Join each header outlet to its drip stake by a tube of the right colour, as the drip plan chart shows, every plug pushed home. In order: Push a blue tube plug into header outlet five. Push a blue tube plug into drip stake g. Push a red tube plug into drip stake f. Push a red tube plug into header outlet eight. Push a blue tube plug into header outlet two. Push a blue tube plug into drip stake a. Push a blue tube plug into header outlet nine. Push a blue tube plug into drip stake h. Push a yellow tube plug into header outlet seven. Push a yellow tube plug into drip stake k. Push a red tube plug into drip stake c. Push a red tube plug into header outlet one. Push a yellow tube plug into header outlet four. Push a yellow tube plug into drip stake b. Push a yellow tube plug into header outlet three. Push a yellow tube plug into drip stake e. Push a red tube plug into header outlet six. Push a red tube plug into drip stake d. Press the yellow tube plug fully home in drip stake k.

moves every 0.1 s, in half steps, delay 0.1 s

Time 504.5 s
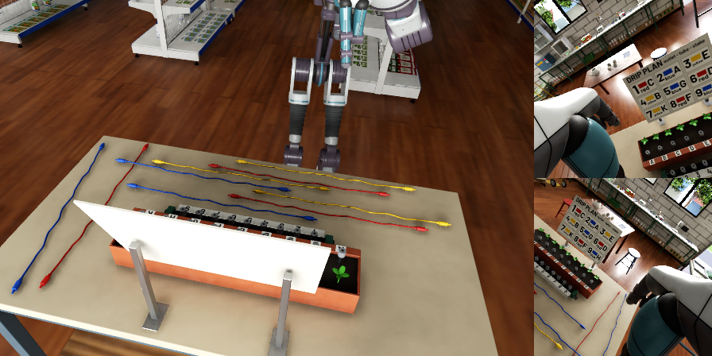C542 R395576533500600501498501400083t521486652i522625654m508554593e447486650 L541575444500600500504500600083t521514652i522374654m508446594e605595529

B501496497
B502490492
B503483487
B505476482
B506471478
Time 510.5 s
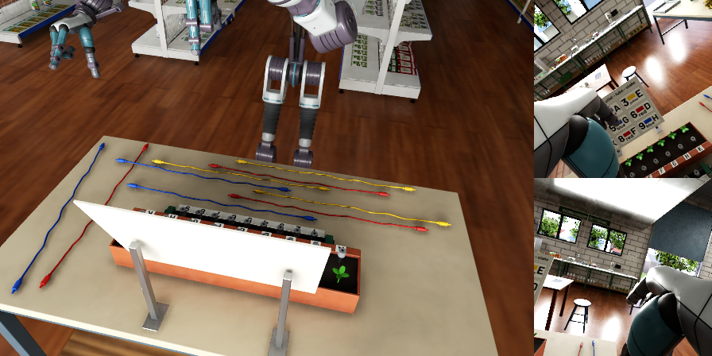C542 R373622497510580440461448424083t521486652i522625654m508554593e365592666 L470573449500600499522501598083t521514652i522374654m508446594e549594522

R581572473527492509500
R581558475526488508500
R587556481526484508500
R590552486526482508500e515552437
R590542489526480508500e517550439
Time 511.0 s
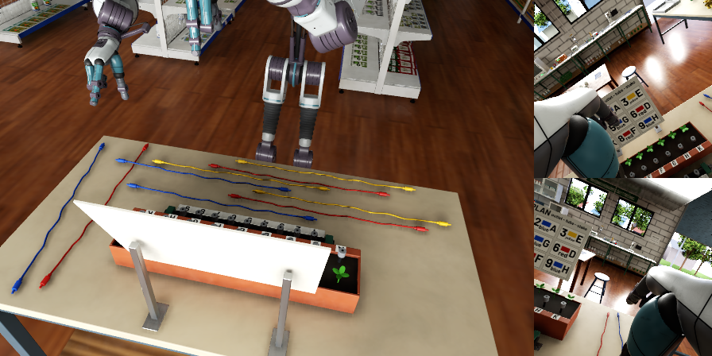C542 R395641492508592461474465410083t521486652i522625654m508554593e367607650 L470574449500600500522500598083t521514652i522375654m508446594e549594522

R586536494524478509500e518544440
R585532498521478509500e518538443
R582524501520478508500e517532447
R576520504519478507500e519528449
R572516505517478505500e519524454
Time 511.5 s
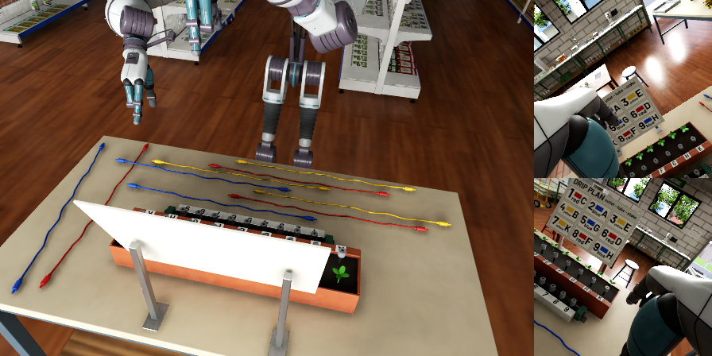C542 R418649492506598482495482402083t521486652i522625654m508554593e372619634 L470574449500600500522500598083t521514652i522374654m508446594e549595522

R565512507516478507500e519520457
R557508507513478507500e517518461
R551510507511482505500e516518466
R545506507510484504500e513514469
R536504506509486503500e511510474
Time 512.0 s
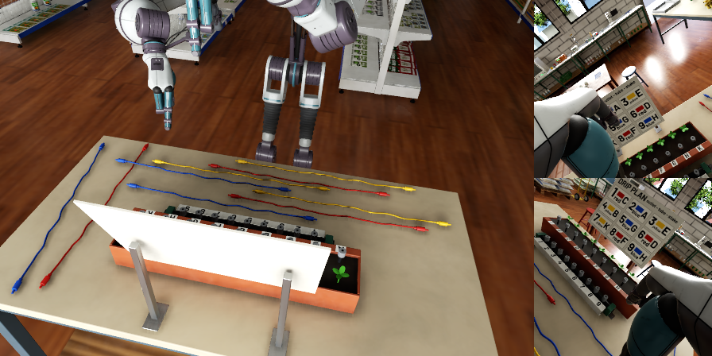C542 R434653495502600495514495401083t521486652i522625654m508554593e377624624 L470574449500600500522500598083t521514652i522375654m508446594e549595522

R528502505507488501500e509508479
R521500504506492503500e508506486
R513500504503494503500
R509502503
hold
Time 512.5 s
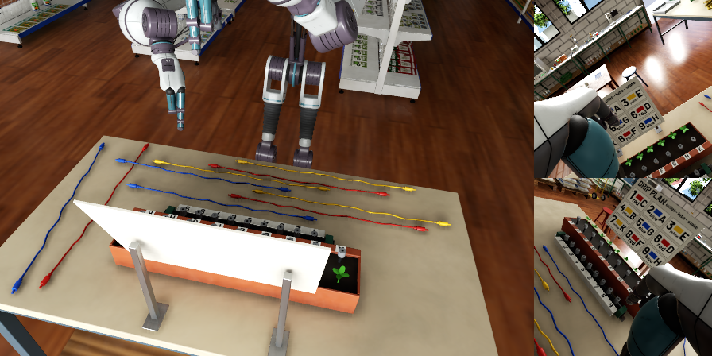C542 R440653496500600499523500403083t521486652i522625654m508554593e379626619 L470574449500600499522501598083t521514652i522374654m508446594e549594522

hold
hold
hold
Rt500502501i499497501 L508512500t500498501i499503501e520506494
Rt500506501i499493500 L520528500500498500500t500494501i500507500e542512488
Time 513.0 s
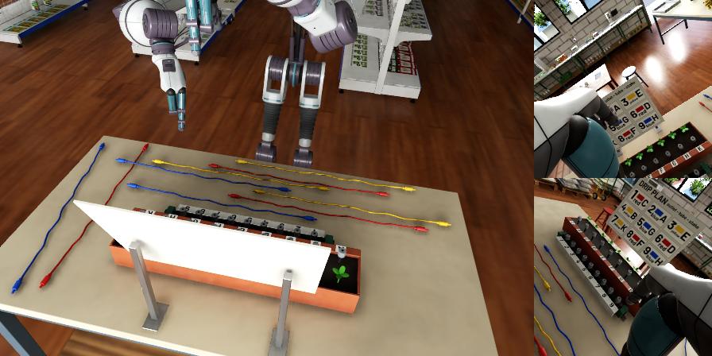C542 R440653496500600500523500403083t521486652i522625654m508554593e379626619 L470574449500600500522500598083t521514652i522375654m508446594e549594522

Rt500509501i500491500 L535550498t500491501i500509500e572522480
Rt500511501i500490499 L547566497500498500500t500489501i500510500e596524478
Rt500511501i500491500 L558582497501496501500t500489501i500509500e613526480
R500498500i500490500 L559584499i500510500e617518484
Rt500504498i500489495 L561586500501496501500t500496498i500511495e613516492
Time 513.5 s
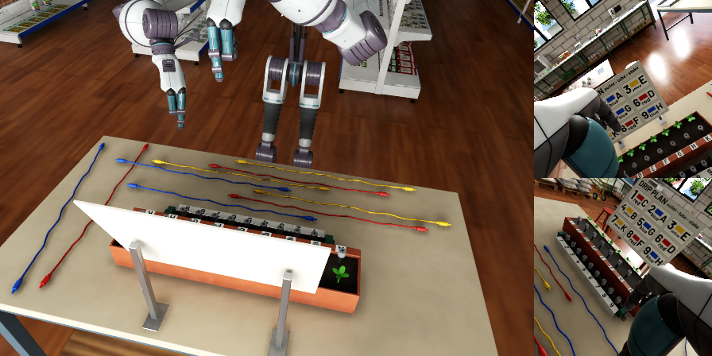C542 R440653496500600500523500403061t522501654i521610655m508554593e379627619 L481591449501600499519501598061t522499654i522389655m508446594e570600517

Rt500506499i501489489 L561590500501496501500t500494499i501510490e596532500
Rt500509500i502490485 L558588500503496503500t500491500i502510486e578550508
Rt500509498i503491485 L559592499504496501500t500491498i503509485
Rt500510492i502491491 L559590499503496500500t500490492i502509490
Rt502511484i502491496 L559586499500496500500t502489484i502509495
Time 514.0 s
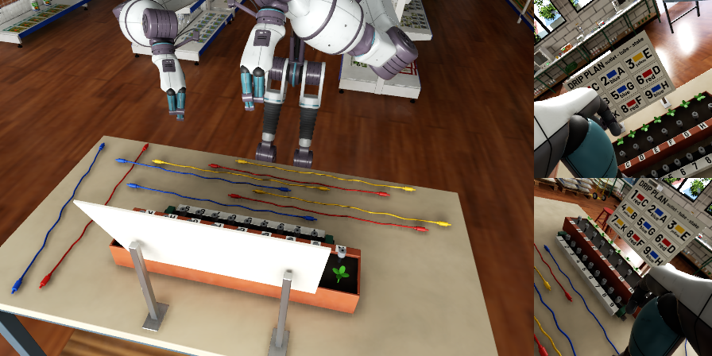C542 R440653497500600500523500403041t522512652i524592637m508554593e379627619 L497615449500600500515500599041t522488652i525408638m508446594e594610518

R500498500t502511482 L559586499500496500500t502489482i501510499
Rt502510487i501495500 L558590500503496500500t501490487i500505500
Rt500509494i500496500 L558588500501496499500t500491494i500505500e560546527
Rt500509498 L559588499500496500500t500491498i500504500e563542530
Rt500507500i500498500 L559588499500496500500t500493500e562542531
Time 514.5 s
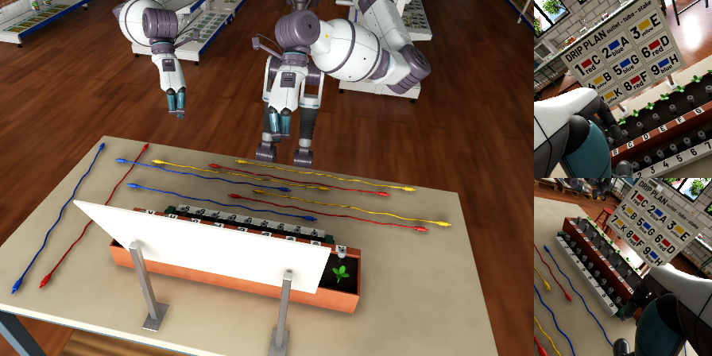C542 R440653496500600500523500403020t524528633i526583635m508554593e379626619 L513638449500600499512501599019t524472633i526418635m508446593e610625524

Rt500503500 L559588499501496501500t500497500e550554537
Rt500502500 L558588500500496500500t500498500e545556540
Rt500502500 L558588500500496500500t500498500
Rt501501499i501496499m500500499 L559588499500496500500t500496500
Rt501500500i500500501m500500501 L559588499500496500500t501498499i501503499m500500499
